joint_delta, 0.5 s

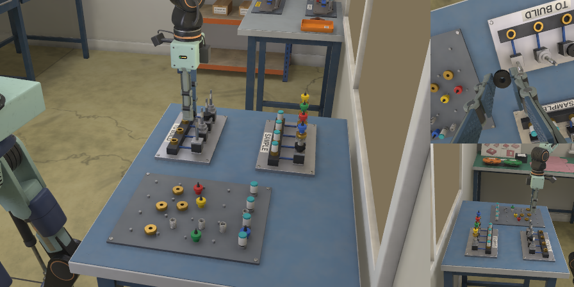R joints -2 36 35 100 -25 52 41, 470 238 143, 0 0 -100, -13 99 0, 26. Torso joints 398. Base. Camera 863 -750 673, -27 82 -51, 95 31 0

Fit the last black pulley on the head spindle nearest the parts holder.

R462532504457485514535493 B500500500
